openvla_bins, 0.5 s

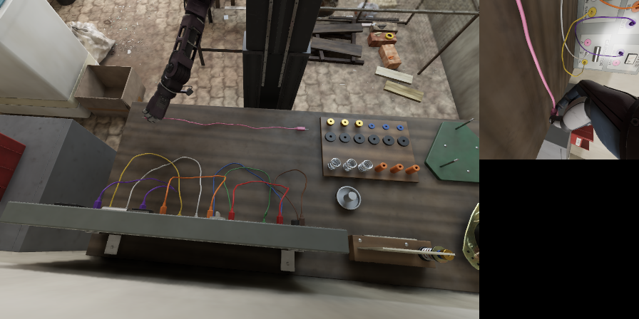R -327 -157 825, -72 20 66, -7 93 -36, 1, tips 13 29 104, 14 49 106, 6 37 60, -8 34 53, -18 33 48. Base. Camera 739, -3 -36 -93

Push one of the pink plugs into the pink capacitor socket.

128 125 121 128 128 128 1 128 127 128 128 128 128 128 128 127 128 128 127 128 129 126 128 128 128
